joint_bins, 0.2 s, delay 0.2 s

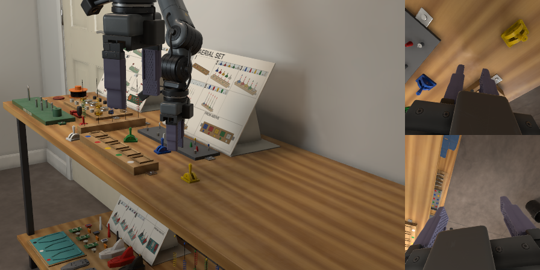R joints 16 0 -3 86 2 -101 1, 522 -226 1100, 0 0 -100, 0 -100 0, 94. L joints 33 36 -88 65 -39 -25 110, 343 279 847, 0 0 -100, 7 -100 0, 30. Torso joints 742. Base. Camera 928 -904 1268, -38 88 -29, 92 40 2

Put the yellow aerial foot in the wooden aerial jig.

128 128 128 128 128 128 128 255 131 123 130 125 123 127 130 81 128 128 128 128
